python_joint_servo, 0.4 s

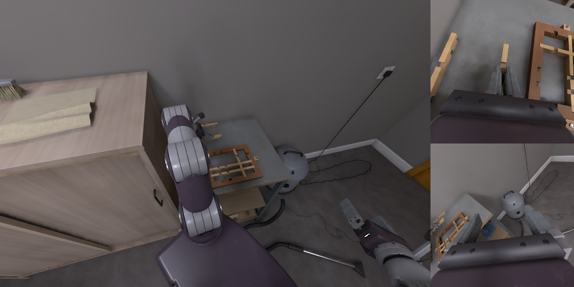R joints 13 -18 41 132 -55 -47 -141, 422 -134 1016, 79 43 -45, 35 -90 -24, 94. L joints 65 32 50 56 -124 -58 -128, 393 537 851, 64 -29 -71, -42 -91 0, 11. Torso joints 641. Base. Head 47 49. Camera -6 59 1513, 44 48 -76, 73 -68 0
right.servo_j([0.222, -0.317, 0.721, 2.300, -0.953, -0.812, -2.470])
right.gripper.move(0.094)
left.servo_j([1.140, 0.557, 0.866, 0.982, -2.166, -1.016, -2.235])
left.gripper.move(0.011)
torso.move(0.641)
base.move(0.000, 0.000, 0.000)
head.move(0.821, 0.858)

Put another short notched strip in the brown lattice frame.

left.servo_j([1.061, 0.078, 1.032, 1.386, -1.999, -0.655, -2.053])
left.gripper.move(0.000)
